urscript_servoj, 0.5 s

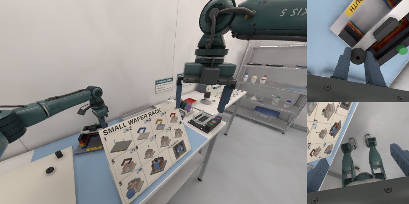R joints 133 20 -102 86 -50 97 -116, 413 -56 376, 0 0 -100, 0 -100 0, 110. L joints 91 56 -90 70 90 -90 163, 535 419 129, 0 0 -100, 53 85 0, 24. Torso joints 410. Base. Camera 119 20 520, 88 19 -44, 21 -98 0
servoj([2.3286, 0.3469, -1.7882, 1.5043, -0.8704, 1.6849, -2.0229]) # right
rq_move(0) # right
servoj([1.5801, 0.9764, -1.5795, 1.2280, 1.5768, -1.5743, 2.8388]) # left
rq_move(199) # left
set_torso([0.410])
set_base([0.000, 0.000, 0.0000])

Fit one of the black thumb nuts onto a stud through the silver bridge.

servoj([1.5575, 0.9765, -1.5806, 1.2280, 1.5713, -1.5511, 2.8382]) # left
rq_move(255) # left
set_base([0.000, 0.000, 0.0001])
